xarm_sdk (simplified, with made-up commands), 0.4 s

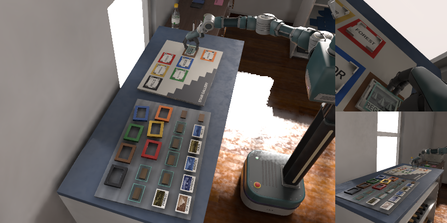R 713 -436 43, -6 -4 -100, 99 -13 -5, 49, tips 15 14 124, 23 78 126, 6 78 125, -10 43 56, -22 42 51. Base. Camera 574 1099 1144, 12 -65 -75, -98 -20 1
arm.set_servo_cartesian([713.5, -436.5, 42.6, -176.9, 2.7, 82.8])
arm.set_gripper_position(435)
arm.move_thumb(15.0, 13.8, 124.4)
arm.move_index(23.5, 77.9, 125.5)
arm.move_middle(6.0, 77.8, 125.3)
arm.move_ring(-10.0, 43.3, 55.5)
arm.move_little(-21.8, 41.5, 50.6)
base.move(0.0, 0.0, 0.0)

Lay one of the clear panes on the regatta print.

arm.set_servo_cartesian([713.0, -435.1, 40.9, -177.0, 2.8, 82.7])
arm.set_gripper_position(304)
arm.move_thumb(16.3, 29.1, 122.5)
arm.move_index(22.8, 69.8, 124.6)
arm.move_middle(6.3, 69.7, 123.2)
arm.move_ring(-10.2, 43.6, 55.3)
arm.move_little(-21.3, 41.5, 50.6)
